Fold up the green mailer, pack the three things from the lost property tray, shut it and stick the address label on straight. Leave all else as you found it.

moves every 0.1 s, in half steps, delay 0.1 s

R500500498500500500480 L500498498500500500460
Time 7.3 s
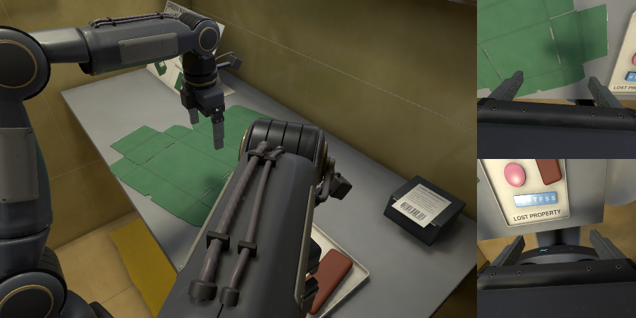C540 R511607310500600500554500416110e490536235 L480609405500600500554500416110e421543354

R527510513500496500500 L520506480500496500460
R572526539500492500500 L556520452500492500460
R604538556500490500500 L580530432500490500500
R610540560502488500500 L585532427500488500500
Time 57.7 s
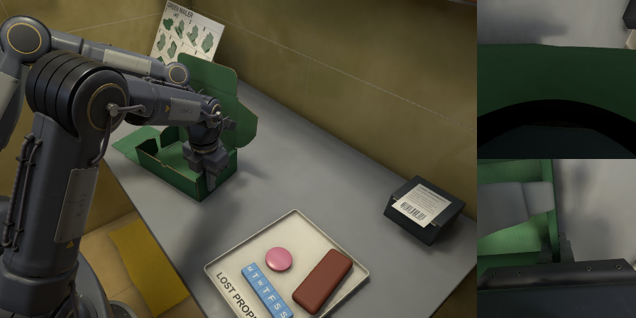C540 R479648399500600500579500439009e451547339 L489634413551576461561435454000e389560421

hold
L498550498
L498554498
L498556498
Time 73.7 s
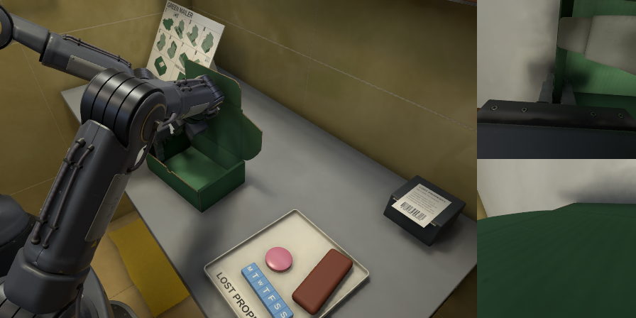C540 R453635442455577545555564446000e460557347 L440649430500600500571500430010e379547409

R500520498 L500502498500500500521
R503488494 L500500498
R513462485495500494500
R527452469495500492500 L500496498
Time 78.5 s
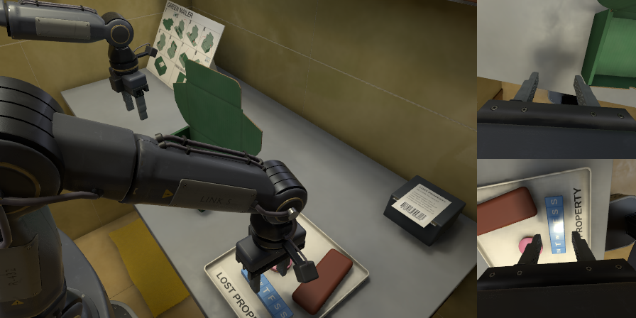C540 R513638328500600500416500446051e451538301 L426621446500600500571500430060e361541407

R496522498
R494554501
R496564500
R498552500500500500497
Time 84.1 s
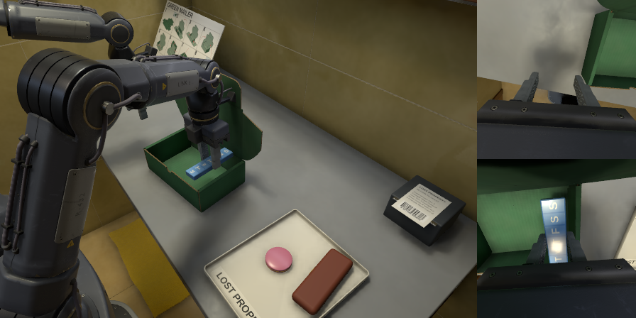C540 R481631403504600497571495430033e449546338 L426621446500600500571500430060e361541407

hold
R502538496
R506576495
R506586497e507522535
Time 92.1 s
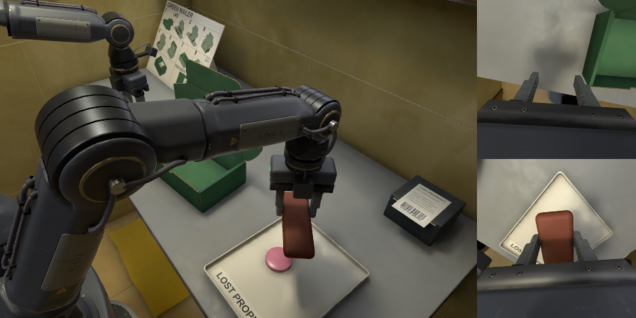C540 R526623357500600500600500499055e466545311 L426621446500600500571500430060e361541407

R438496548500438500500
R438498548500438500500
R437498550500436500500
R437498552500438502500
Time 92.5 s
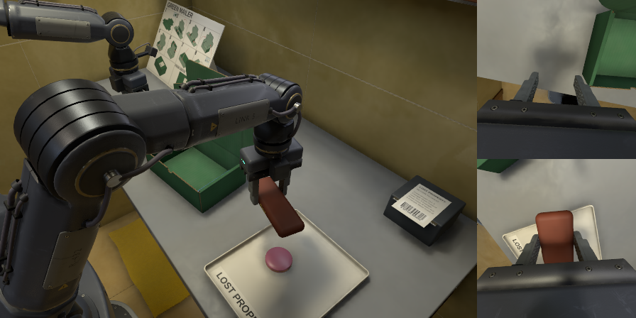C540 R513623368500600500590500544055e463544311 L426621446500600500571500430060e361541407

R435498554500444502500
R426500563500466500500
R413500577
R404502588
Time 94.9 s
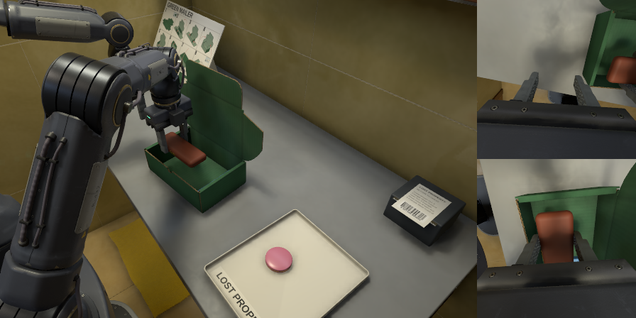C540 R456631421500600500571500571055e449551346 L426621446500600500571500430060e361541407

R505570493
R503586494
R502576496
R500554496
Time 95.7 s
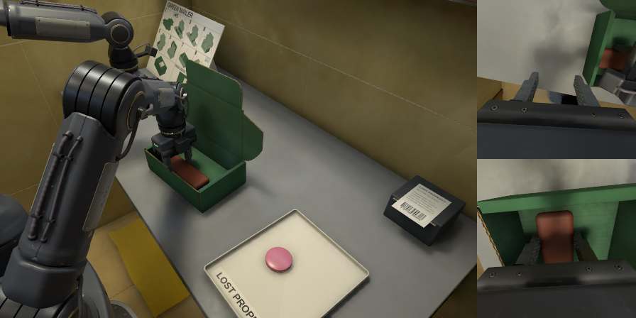C540 R456652421500600500570500571056e452556352 L426621446500600500571500430060e361541407

hold
hold
R500490498
R500448498
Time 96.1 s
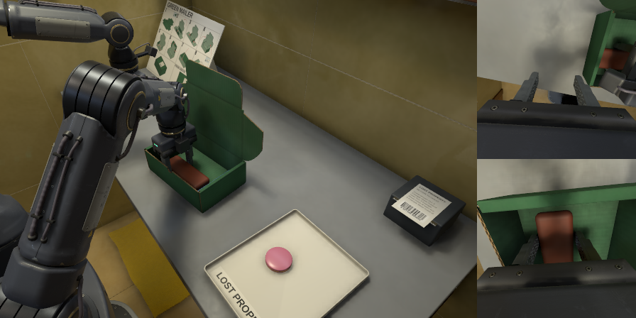C540 R456652421500600500571500571062e452556352 L426621446500600500571500430060e361541407

R500400498
R498374498
R503384492500500500512
R536428460
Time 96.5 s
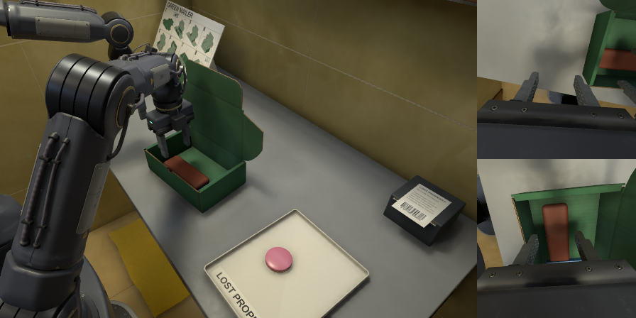C540 R456631421500600500570500571062e450551346 L426621446500600500571500430060e361541407

R571472427
R590496411
R591498407
R589498407e520484436
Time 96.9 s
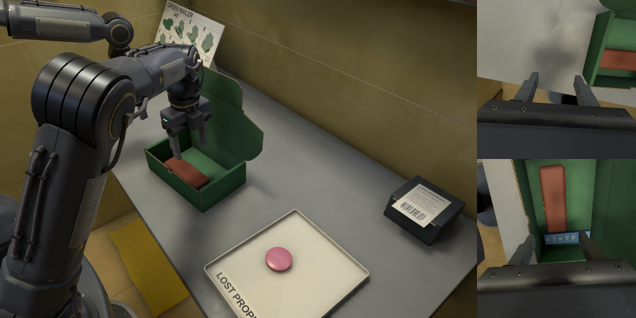C540 R471625406500600500571500571074e455546334 L426621446500600500571500430060e361541407

R590498409
R588498409
R588498407
R582496410500504500500
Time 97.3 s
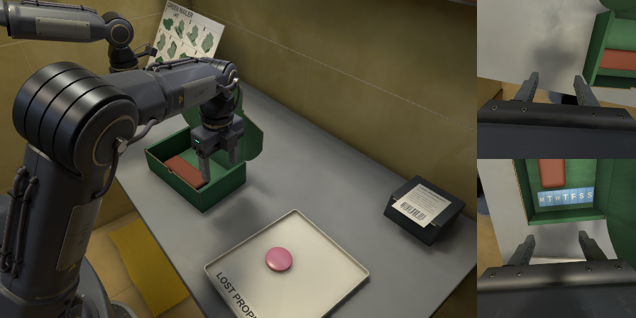C540 R490625387500600500570500571074e459543320 L426621446500600500571500430060e361541407

R574498413502510500500
R552498435504530498500
R532498457506550497500
R521498468508560499500
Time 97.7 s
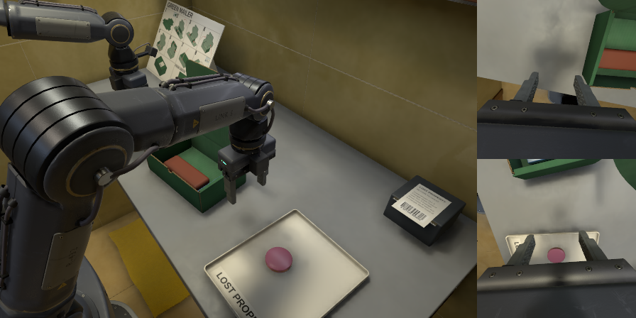C540 R504624371500600503581498559074e460542310 L426621446500600500571500430060e361541407

R521498470510560499500
R521498468510562499500
R521496468510562499500
R519498468510560499500
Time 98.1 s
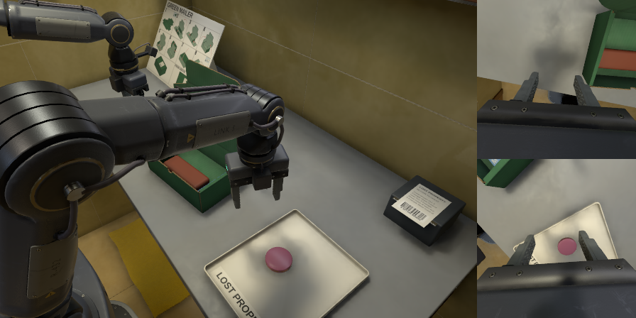C540 R509624365503600509598495517074e458541304 L426621446500600500571500430060e361541407

R519498468510562497500
R517498468508562499500
R519498468508560499500
R519502470510562499500
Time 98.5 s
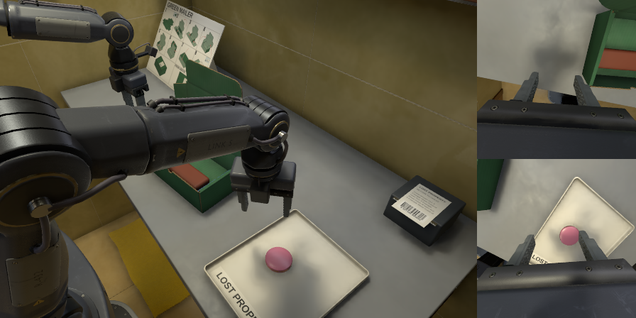C540 R513624358509599513596495472074e455539299 L426621446500600500571500430060e361541407

R515504472510562499500
R514506475510562499500
R514508475510560497500
R514514475508552497500
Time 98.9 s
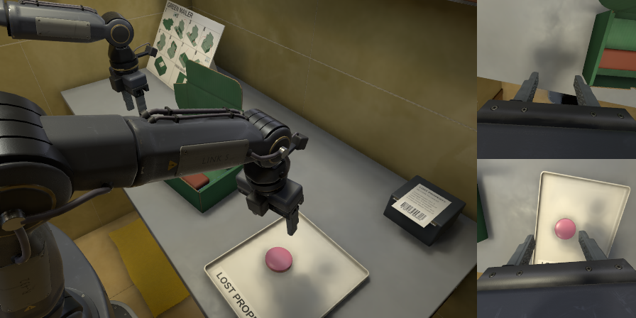C540 R517625352516598514573498432074e453539296 L426621446500600500571500430060e361541407

R514524475506540499500
R512546477504524500500
R508562481
R503546488
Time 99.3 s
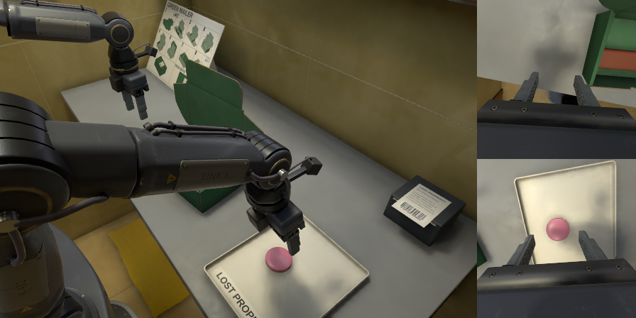C540 R520633347521597513554500416074e453539296 L426621446500600500571500430060e361541407

hold
hold
hold
hold
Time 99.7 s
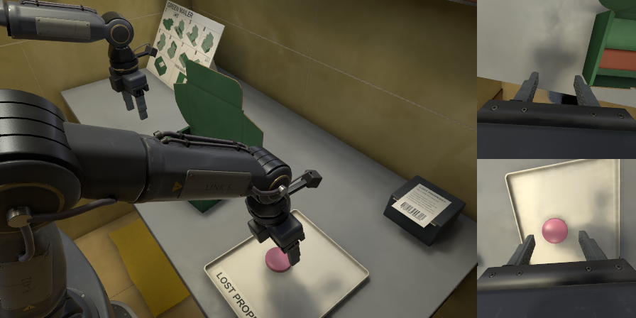C540 R520637346521597513554500416074e455539298 L426621446500600500571500430060e361541407

hold
R498498500
R496498502
hold
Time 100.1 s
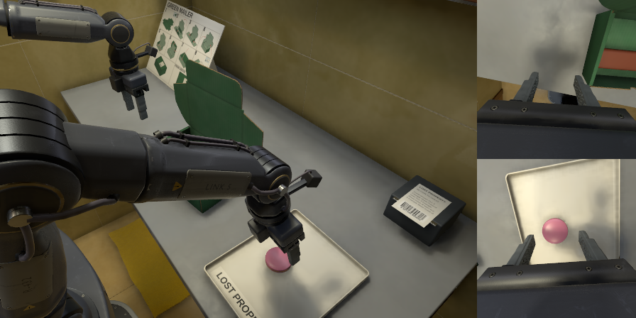C540 R520637346521597513554500416074e455539298 L426621446500600500571500430060e361541407

R498500500
hold
hold
R498530498
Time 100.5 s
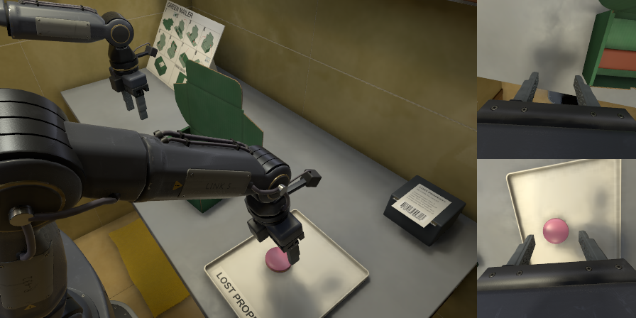C540 R520637347521597513554500416074e455539298 L426621446500600500571500430060e361541407

R498558500
R498562500
R498550498500500500497
R496530498
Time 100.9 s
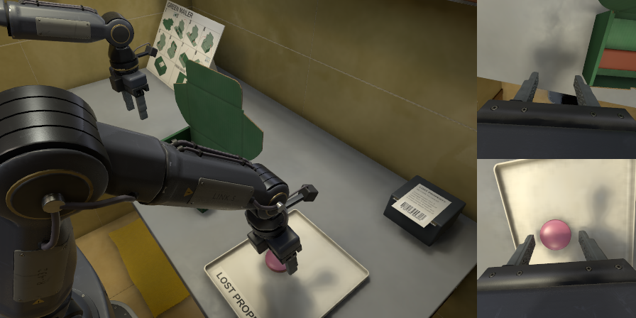C540 R520648347520597513554500416074e459541303 L426621446500600500571500430060e361541407

R498512498
hold
hold
R498498500
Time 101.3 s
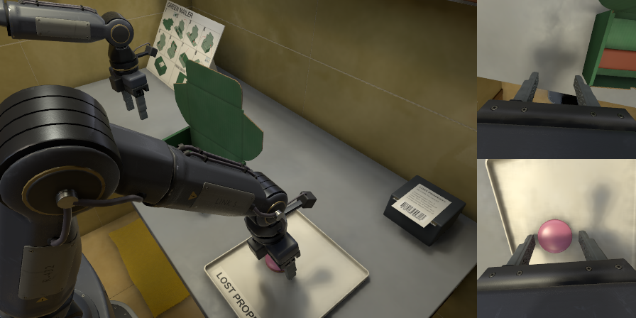C540 R520651347520597513554500416074e460542304 L426621446500600500571500430060e361541407

R498498500500500500497
hold
R500498498500500500497
hold
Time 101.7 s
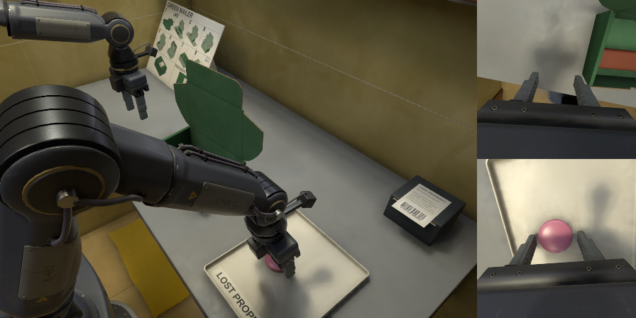C540 R520651347520597513554500416066e460542305 L426621446500600500571500430060e361541407

R498500500500500500497
hold
R498498500500500500497
hold
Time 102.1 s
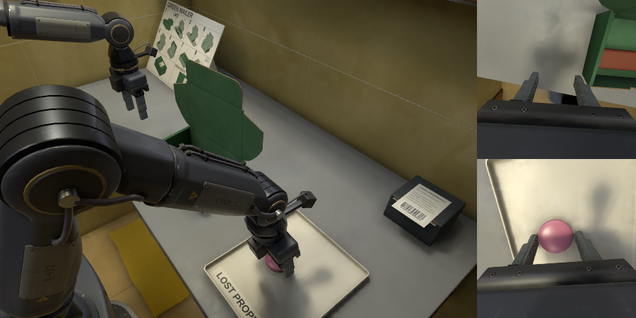C540 R520651347520597513554500416060e461542305 L426621446500600500571500430060e361541407

R500498498500500500497
hold
R498498498500500500497
hold
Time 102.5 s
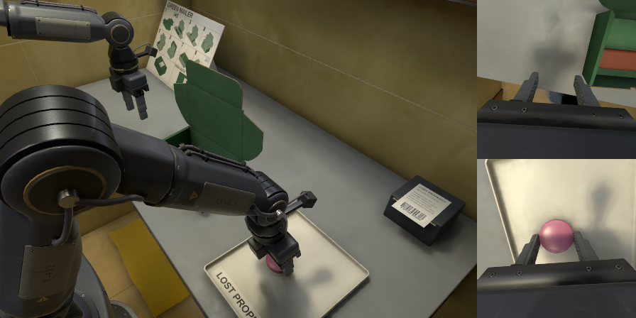C540 R520651347520597513554500416056e461542305 L426621446500600500571500430060e361541407

R498498500500500500497
hold
R498486500500500498497
R498438498
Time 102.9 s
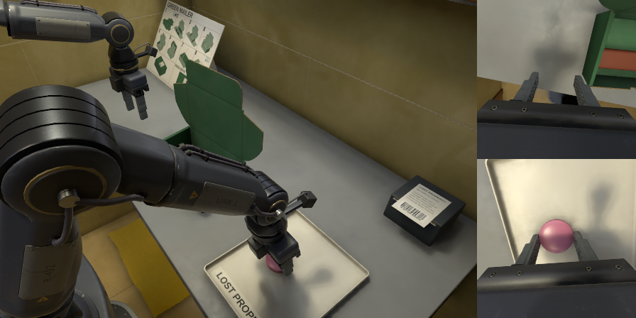C540 R520651347520597513554500416056e461542305 L426621446500600500571500430060e361541407

R498394500
R494384505
R489404515500498502500
R481432532500494502500
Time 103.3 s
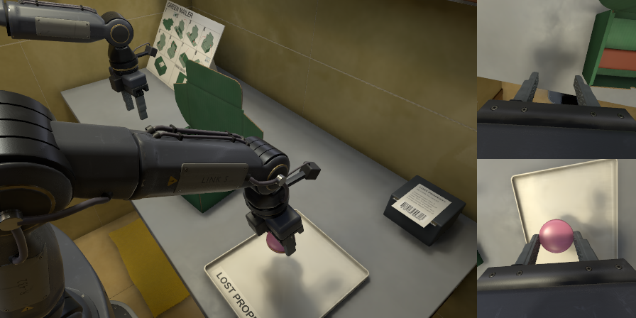C540 R519631348521597513554500416056e453539297 L426621446500600500571500430060e361541407

R471456549500488500500
R455474577500482500500
R443488598500478500500
R434496611500478500500
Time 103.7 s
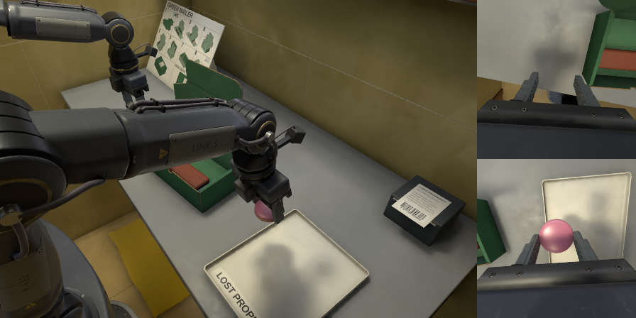C540 R512623361519597515563500422056e451538297 L426621446500600500571500430060e361541407

R431498615502482500500e500500562
R431500615502490500500
R433502613
R431504613
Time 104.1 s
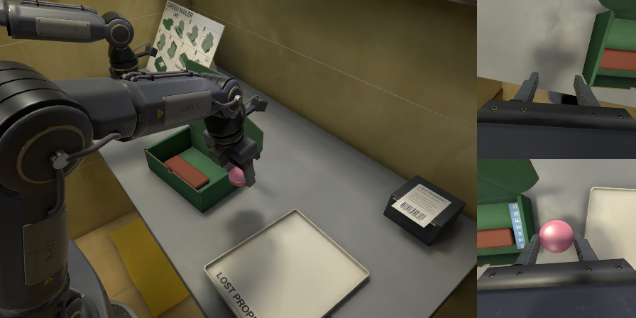C540 R498623385517597517570500429056e452538309 L426621446500600500571500430060e361541407

R431504613
R430504611
R432504609
R441506594
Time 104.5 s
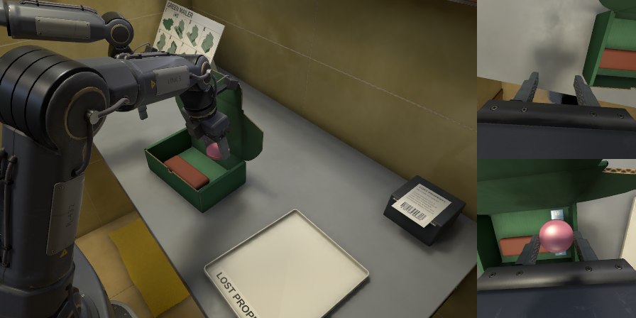C540 R484624409517597517570500429056e449541327 L426621446500600500571500430060e361541407

R451512579
R471526549
R483538528
R493526509
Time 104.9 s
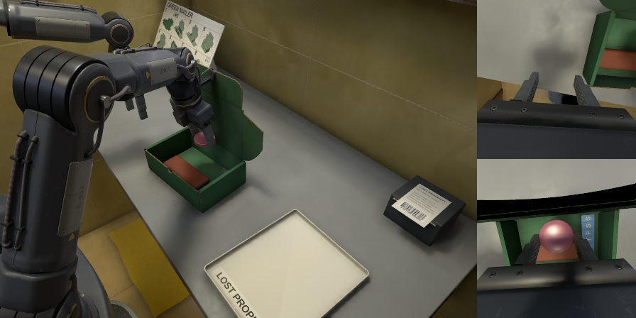C540 R475628424517597517570500429056e446546341 L426621446500600500571500430060e361541407

R498508500
hold
hold
hold
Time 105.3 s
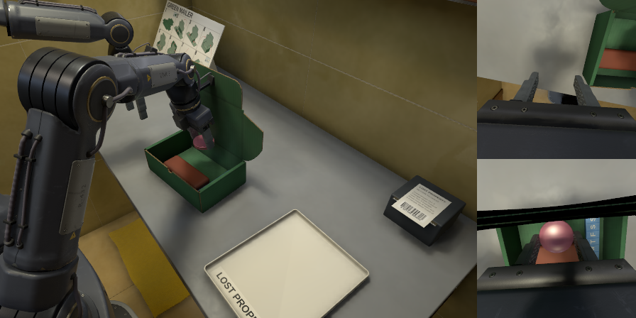C540 R474631425517597517570500429056e446547343 L426621446500600500571500430060e361541407

hold
R500498496
hold
hold
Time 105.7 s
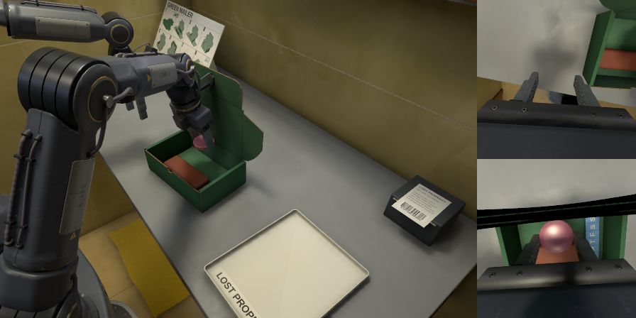C540 R474631425517597517570500429056e446547343 L426621446500600500571500430060e361541407

R500504498 L500498498500502500475
R498536498500498500500 L504494498500512500500
R498570498 L510488499500522500500
R498584496 L512486501500528500500
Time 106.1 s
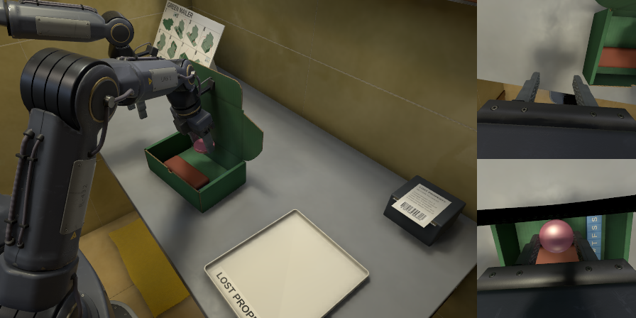C540 R474636425517597517571500430056e446548344 L427620446500600500567500426048e361541407

R498576496 L510486499500528500500
R498552496 L510486499500528500500
R500530498500500500509 L512486499502528500500
R500512500 L512486499502528500500
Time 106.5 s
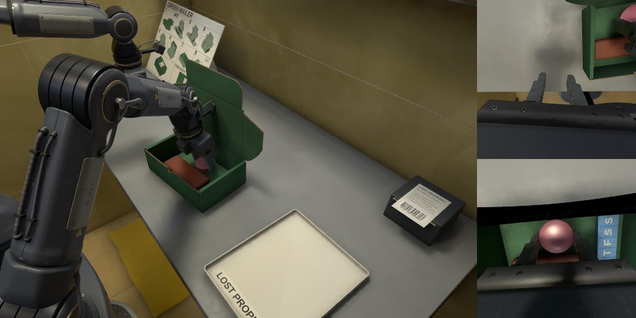C540 R474650424517597517571500430056e447552349 L429617447500600500550500413035e363542408

R500494498 L512484499500528500500
R498448498 L510484501500530500500
R498400498 L510486501500528500500
R500376498 L512486499500528500500
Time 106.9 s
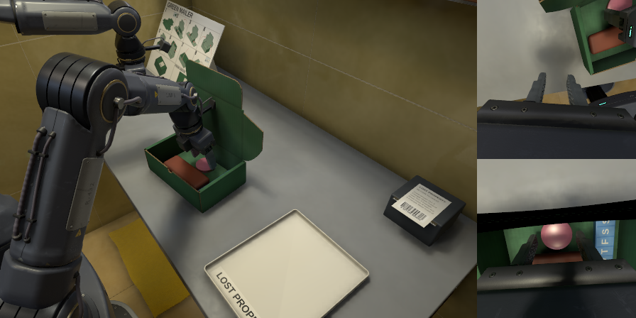C540 R474644425517597517571500430065e447551348 L432614447500600500531500405035e364543409

R503378492500504502497 L512486499500528500500
R517404464504518516500 L512488501500528500500
R532430435507534529500 L510488501500528500500
R542446418510544537500 L512486501500528500500
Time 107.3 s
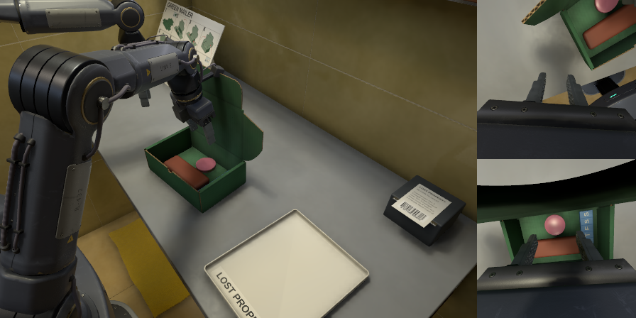C540 R476621420512598518565506424065e447545338 L435612448500600500510500401035e366544410

R540448414510546539500 L512486503500528500500
R540446416510546537497 L510486503500528500500
R542444420510546537500 L510488503502528500500
R542444434508544537497 L510488503502528500500
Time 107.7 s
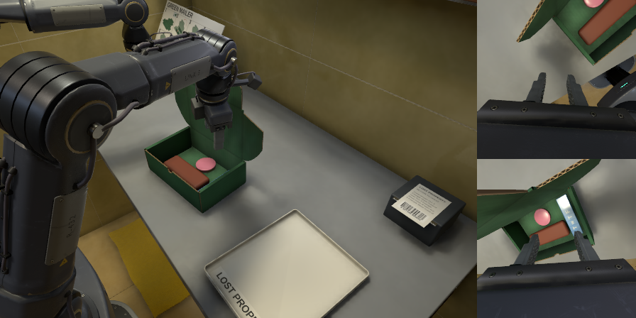C540 R485610403491596525531526409059e453541322 L437609448500600500489500401035e368545412

R541444448508544537500 L513486505500528500500
R535448470506542542497 L517484508498528498500
R531454487504538544500 L521480510497528494500
R524460504502534546497 L525478512497528494500
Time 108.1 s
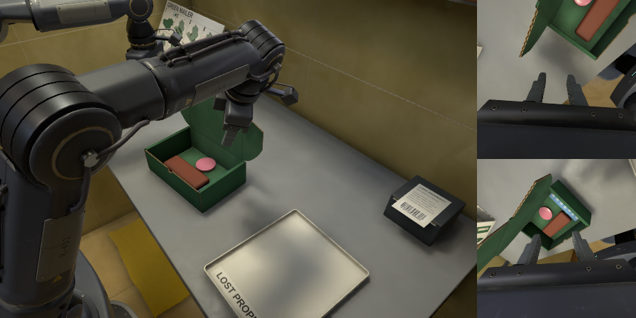C540 R494599393473590535492535407053e457541313 L441606450501600499469500405035e370547414

R519464512501532548500 L523478514497528494500
R518464518501532550497 L524480516497528494500
R520462524501532552500 L524480518497528494500
R521460532501530550497 L524480518498528496500
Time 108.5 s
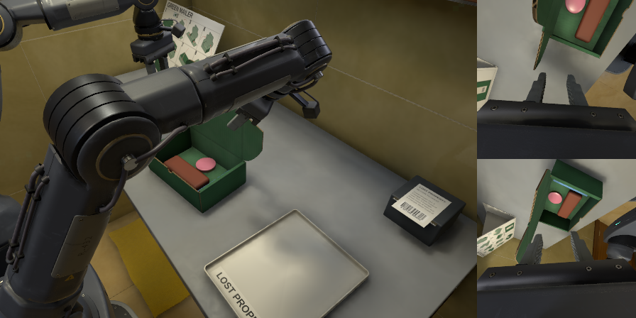C540 R498591396453576545458526413047e465546319 L446602453505600497450499414035e374550416

R522462536501530550500 L524482518498528496500
R522460540501532550496 L522482518497528494500
R522462538500530546500 L520482516497524494500
R512474523501518530500 L513486509498516496500
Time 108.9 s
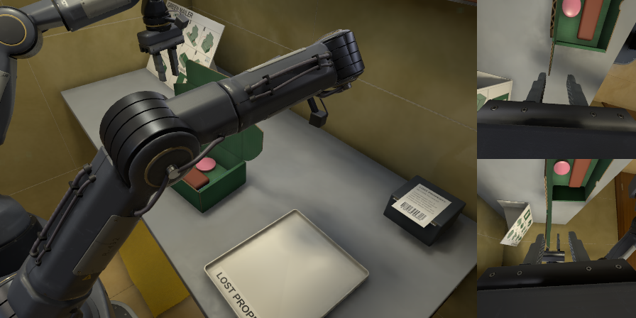C540 R504583404440556557434506425040e474554324 L451598457507600493433500426035e381555420

R503490508
hold
R496500498500500500500
R498500500
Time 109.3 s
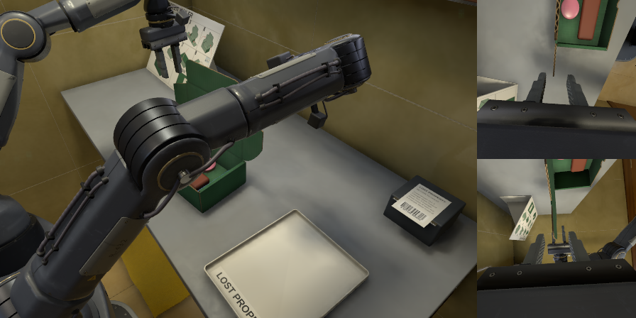C540 R505581406438550561430500429040e477557326 L453597458507599492430500429035e385558421

hold
hold
hold
hold
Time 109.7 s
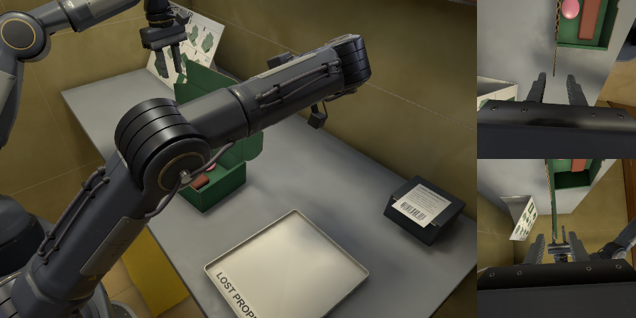C540 R505581407438550561430500429040e477557326 L453597458507599492430500429035e384558421

R496498498
hold
R496500498
hold
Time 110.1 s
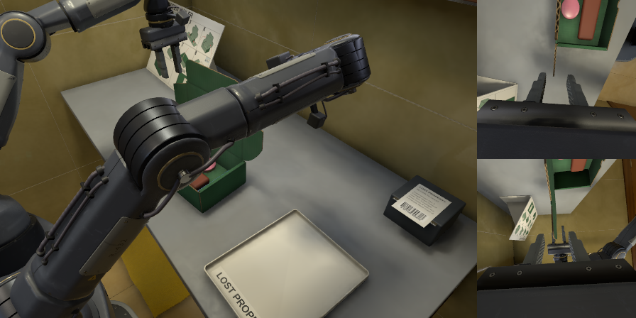C540 R505581406438550561430500429040e477557326 L453597458507599492430500429035e384558421

hold
hold
R465526534500502500484
R436548562500502500460
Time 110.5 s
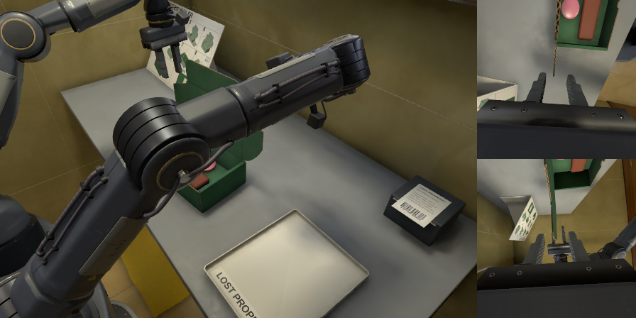C540 R504581407439550561430500429040e477557326 L453597458507599492430500429035e384558421

R445538552
R478514518
hold
R498500496504500496500
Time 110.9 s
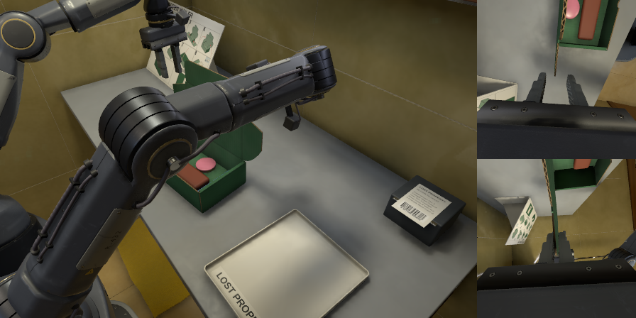C540 R496588416439550561429500429003e473555328 L453597458507599492430500429035e385558421

R491500491518500482500
R485502485535500466500
R480504482542500458500
R482508482544500456500
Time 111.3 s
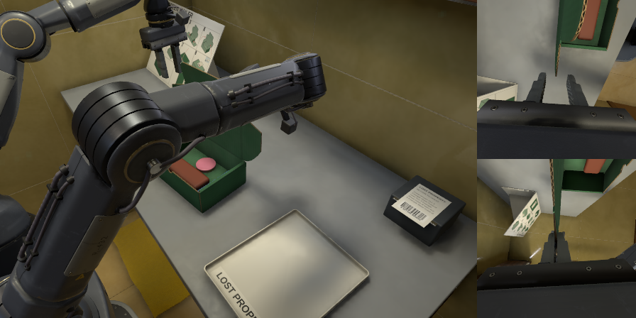C540 R494589414447549569431523431002e469550321 L453597458507599492430500429035e384558421

R482510484544502456500
R485512485544502456500
R485514485544500456500
R487516487544500456500
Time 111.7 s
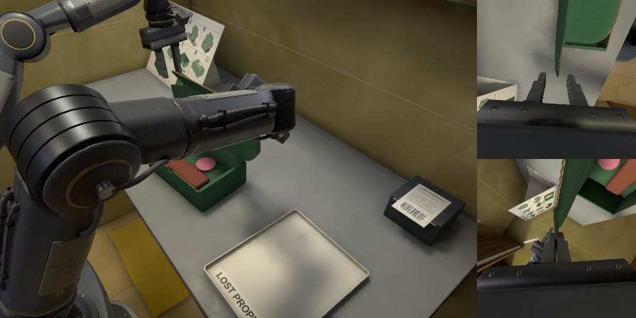C540 R490590410462539584445563446002e463543307 L453597458507599492430500429035e385558421

R487518487544500456500e494496476
R487518487544500456500
R491520491542500458500
R493520493542498458500
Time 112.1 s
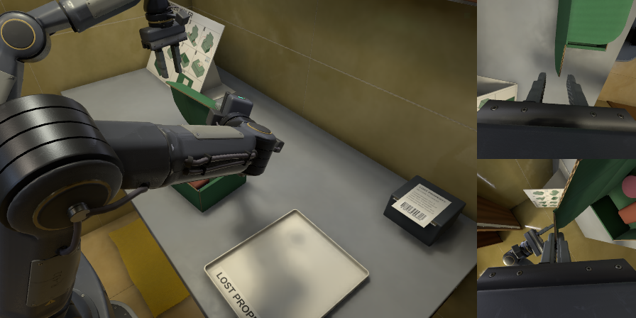C540 R487594408472520594471591471002e461542300 L453597458507599492430500429035e385558421

R493520495542498456500
R493520495542498456500
R496518496542498458500
R498518500540498460500
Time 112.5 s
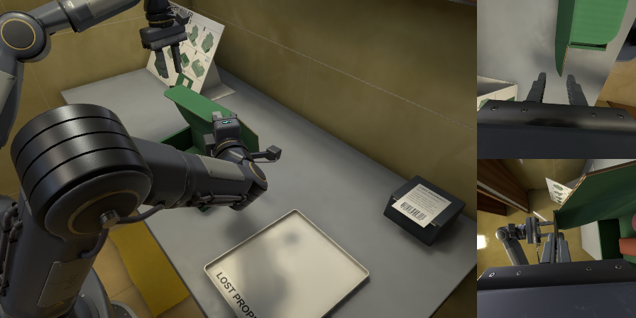C540 R486598406475499597502600502002e466545302 L453597458508599492430500429035e385558421

R500518502542498458500
R500514502535500465500
R502502502509500489500
R502490502482500518500
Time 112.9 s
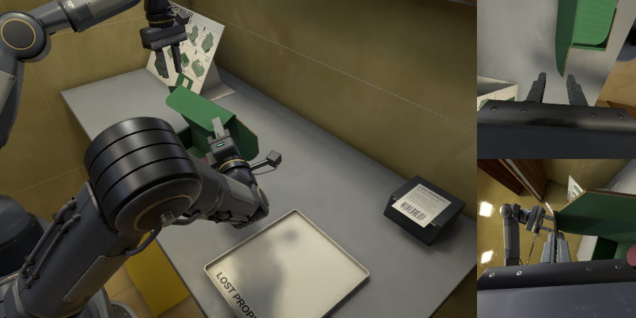C540 R486601406472480594528592528002e476552308 L453597458507599492430500429035e385558421

R502484502469500531500
R502482502467500533500
R502482502467500533500
R502482502467500533500
